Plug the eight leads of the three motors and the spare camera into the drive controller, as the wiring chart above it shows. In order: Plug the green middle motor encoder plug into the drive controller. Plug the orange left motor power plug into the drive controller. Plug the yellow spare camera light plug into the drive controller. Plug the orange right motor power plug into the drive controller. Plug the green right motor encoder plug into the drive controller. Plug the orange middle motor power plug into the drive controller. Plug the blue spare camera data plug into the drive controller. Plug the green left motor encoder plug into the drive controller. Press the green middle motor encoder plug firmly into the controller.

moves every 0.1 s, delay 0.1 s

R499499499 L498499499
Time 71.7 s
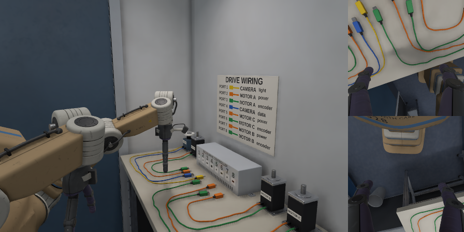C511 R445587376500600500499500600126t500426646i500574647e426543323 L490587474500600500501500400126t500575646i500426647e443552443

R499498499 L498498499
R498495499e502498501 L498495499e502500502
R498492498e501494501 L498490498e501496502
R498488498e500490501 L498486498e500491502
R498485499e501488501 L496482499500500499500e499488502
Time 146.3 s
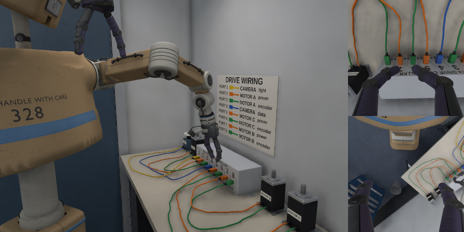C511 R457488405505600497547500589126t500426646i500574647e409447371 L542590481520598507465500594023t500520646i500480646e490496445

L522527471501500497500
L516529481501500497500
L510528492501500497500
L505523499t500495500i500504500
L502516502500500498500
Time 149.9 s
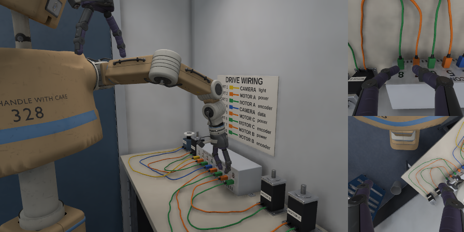C511 R457488405505600497547500589126t500426646i500574647e409447370 L542591476517598506465501594024t500520646i500480647e490494445

L471458523
L474462521
L478469516
L484478511e496483503
L490486507
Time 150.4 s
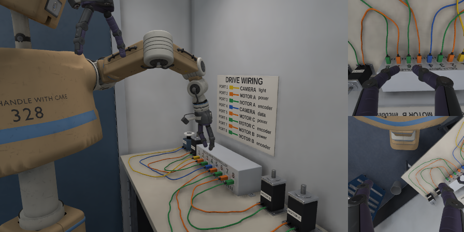C511 R457488405505600497547500589126t500426646i500574647e409447370 L530573486517598506465501594024t500520646i500480647e486482444

hold
hold
hold
hold
hold
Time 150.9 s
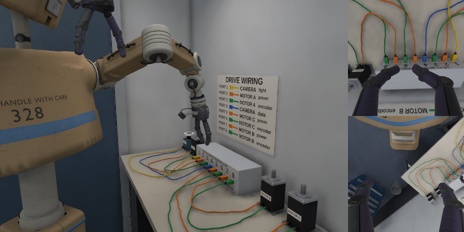C511 R457489405505600497547500589126t500426646i500574647e409447370 L529571488516599506465500594024t500520646i500480647e486481445

hold
hold
hold
hold
hold
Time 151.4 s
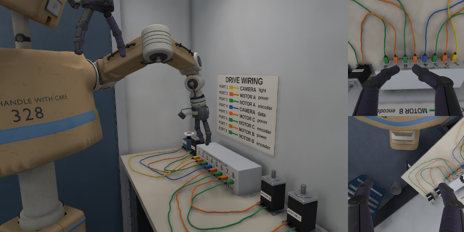C511 R457488405505600497547500589126t500426646i500574647e409447370 L529571488516599506465500594024t500520646i500480647e486481445

hold
hold
hold
hold
hold
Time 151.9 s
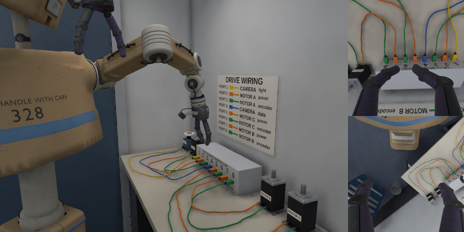C511 R457488405505600497547500589126t500426646i500574647e409447370 L529571488516599506465500594024t500520646i500480647e486481445

done
